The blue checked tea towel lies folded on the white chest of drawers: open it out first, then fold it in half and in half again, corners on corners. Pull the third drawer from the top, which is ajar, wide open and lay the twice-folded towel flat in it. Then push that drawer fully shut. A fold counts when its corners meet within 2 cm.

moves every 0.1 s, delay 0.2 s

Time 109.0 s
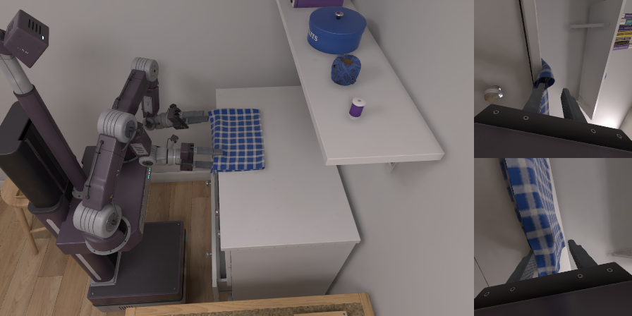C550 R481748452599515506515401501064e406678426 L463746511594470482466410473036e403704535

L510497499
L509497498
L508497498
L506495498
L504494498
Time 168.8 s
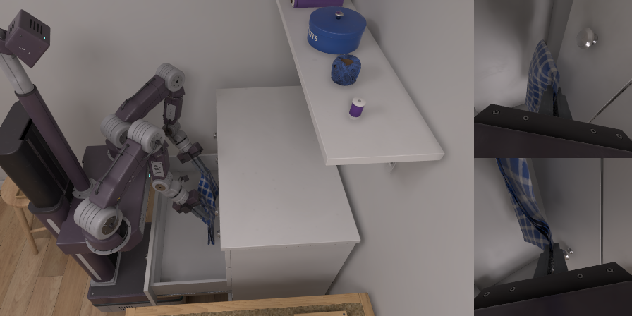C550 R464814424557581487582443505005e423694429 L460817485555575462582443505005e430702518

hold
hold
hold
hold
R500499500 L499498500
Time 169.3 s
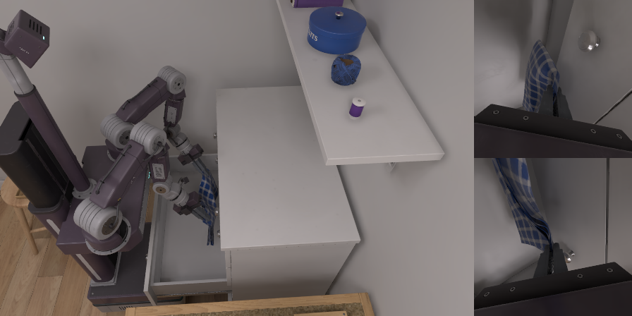C550 R465815424559580488581441505005e424697431 L461818485556574463581442505005e431705519

R499498500 L499498501
hold
hold
hold
L500499499
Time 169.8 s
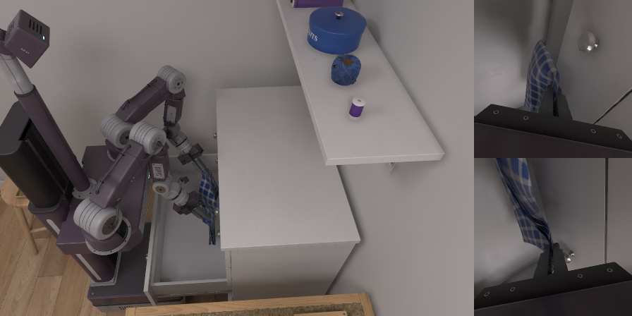C550 R465815424559580488581441505005e424697431 L460818485556574463581441505005e430705519

hold
hold
hold
hold
R504504500500500498500 L503504500500500498500
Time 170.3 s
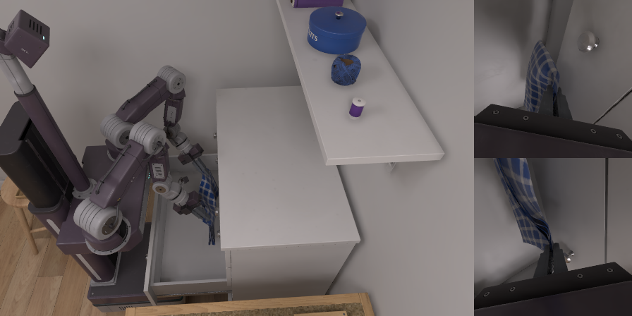C550 R465815424559580488581441505005e424697431 L461818485556574463581441505005e430705519

R508510500500500497500 L508509500500500497500
R514518501500500494500 L514518500500500494500
R518525501501500493500 L518525501501500493500
R515530501501500494500 L514530501501500494500
R507532500501500496500 L506532500501500496500
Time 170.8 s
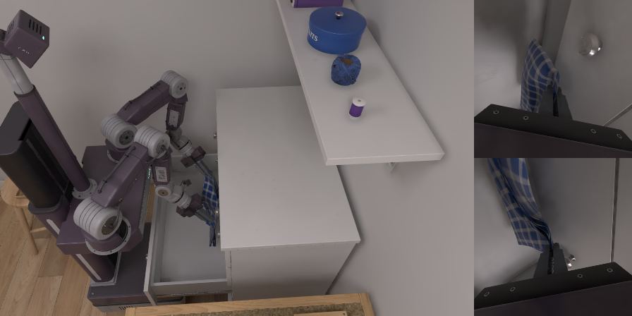C550 R470823425564576488576436505005e427707434 L466826486561570463576436505005e433716520

R492534499500500501500 L493533499500499501500
R480535498500499506500 L482534499500499506500
R472534498500499510500 L475533498500500510500
R469534498500500513500 L472532498500500513500
R467533498499500515500 L470532498500500515500
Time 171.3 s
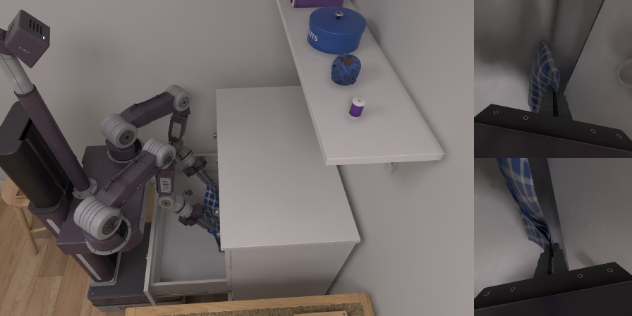C550 R467839424563577488578437505005e427722436 L463842485560571463578438505005e433730521

R466533497499500516500 L470531498500500516500
R467532497499500517500 L471529498499500516500
R469531497499500516500 L472528498499500516500
R471528498500500515500 L473526498500500515500
R472527498500500514500 L475524498500500514500
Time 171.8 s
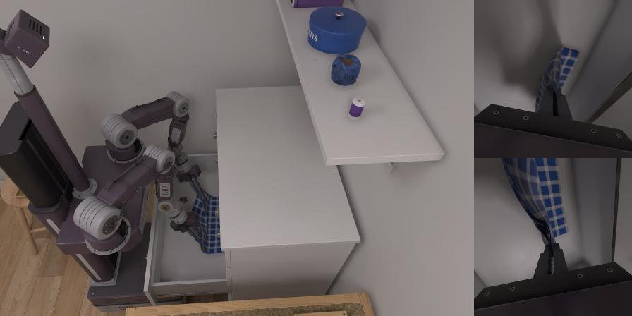C550 R450857423540591486592460506005e425731438 L448859484539583461591460506005e431739522

R474526498500500514500 L477522498500500514500
R475524498500500513500 L477521498499501514500
R477522498500500513500 L479519498499501512500
R480521499500500511500 L480517498500500511500
R484516499500500509500 L485512499501500508500
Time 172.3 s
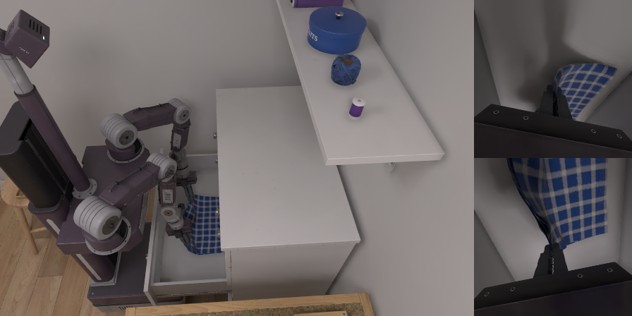C550 R435873422515598485599486506005e426742435 L434873484515590459599486506005e431748519

R489509500500500506500 L490508500501500506500
R495504500 L495503499500500503500
hold
hold
L500499500
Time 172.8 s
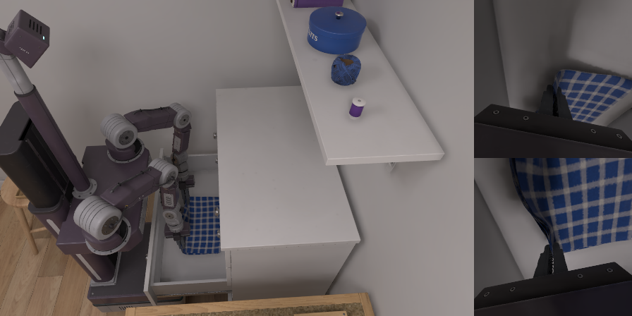C550 R430878422506599485600495506005e426747434 L430877483507591460600495506005e431751517

hold
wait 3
L499499498
R499500498
hold
hold
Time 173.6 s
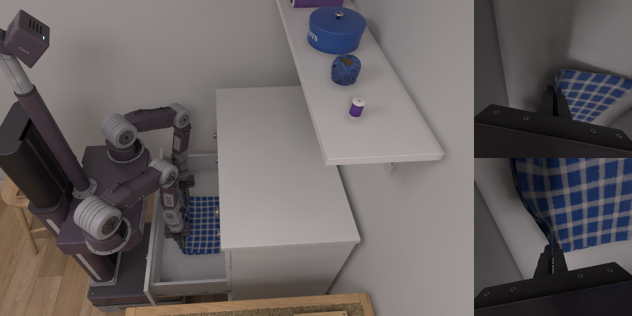C550 R430878422506599485600494506005e426747434 L430877483508591460600494506005e431751517

R500499499500500501500
hold
R499499499500500500540 L499500499500500500540
R499499499500500500540 L499500499500500500540
R499499499500500500540 L499499499500500501540
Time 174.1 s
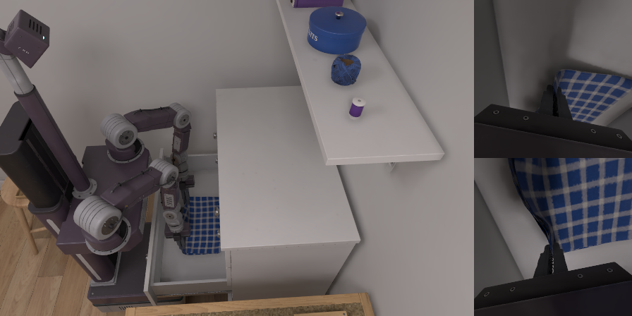C550 R430878422506599485600495506005e427747434 L430877483508591460600494506005e431751517

R500500500500500500540 L500499499500500501540
R500500500500500500527 L500499500500500500535
hold
hold
L500499499
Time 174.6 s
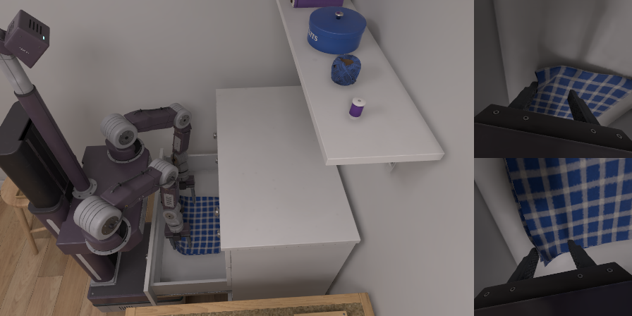C550 R430878422506599485600495506072e427747434 L430877483507591460600495506079e431752517

R499499499
hold
R499497499 L499497500
R499493499 L499493500
R499488499 L499488500
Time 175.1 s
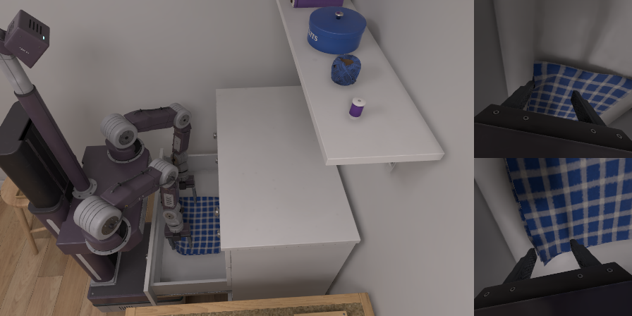C550 R430877422506599485600495506072e427747434 L430877483507591460600495506080e431752517

R499484498 L499483500
R500480498 L499480500
R500477498 L500477500
R500479498 L500478499
R500484498 L500483499
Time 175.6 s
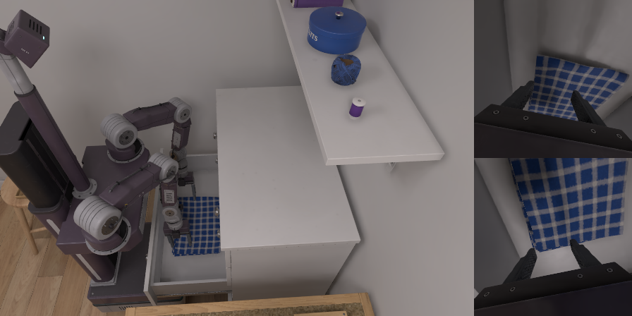C550 R430868422506599485600495506072e428738435 L429868484507591460600495506080e433743519

R499490498 L500489499
R499495499
hold
hold
hold
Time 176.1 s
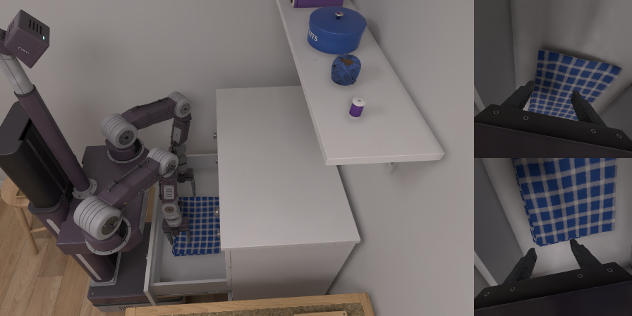C550 R430864422506599485600495506072e428733436 L430863484507591460600495506080e433738520

L502502495500500500460
L505506490501500501460
L509511485501500502460
L513515480502500502460
L514517478502500502500
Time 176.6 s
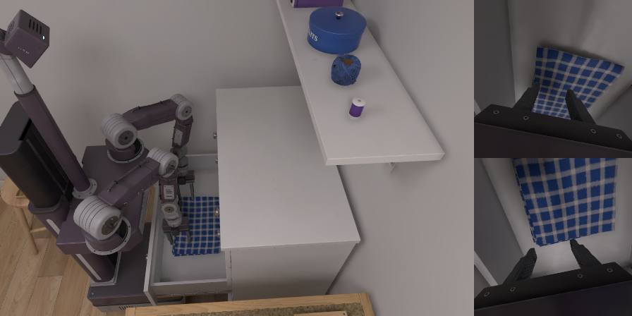C550 R430864422506599485600495506072e428733436 L432866480506592460600497506040e437741515

L513517479502500502500
L512517482501500502500
L510516486
L507515491
L504513495
